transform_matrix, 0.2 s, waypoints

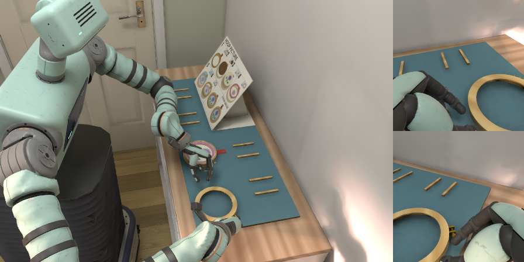R 567 -196 52, -27 58 -77, 95 31 -10, 9, tips 13 24 105, 13 55 105, 5 37 63. L 512 -42 50, 12 -63 -77, -94 -31 11, 10, tips 13 -24 104, 13 -55 106, 5 -37 62. Base. Camera 508 -733 884, -2 73 -68, 100 4 1
right matrix: -0.180 0.945 -0.273 0.567 0.750 0.311 0.583 -0.196 0.636 -0.100 -0.765 0.052; gripper: 0.009; thumb: 0.013 0.024 0.105; index: 0.013 0.055 0.105; middle: 0.005 0.037 0.063
left matrix: 0.308 -0.944 0.122 0.512 -0.714 -0.314 -0.625 -0.042 0.628 0.106 -0.771 0.050; gripper: 0.010; thumb: 0.013 -0.024 0.104; index: 0.013 -0.055 0.106; middle: 0.005 -0.037 0.062
base: 0.000 0.000 0.000

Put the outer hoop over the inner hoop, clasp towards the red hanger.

right matrix: -0.166 0.950 -0.264 0.565 0.753 0.295 0.589 -0.196 0.637 -0.101 -0.764 0.052; middle: 0.005 0.036 0.063
left matrix: 0.296 -0.949 0.110 0.514 -0.720 -0.297 -0.627 -0.041 0.627 0.106 -0.771 0.050; thumb: 0.012 -0.023 0.105
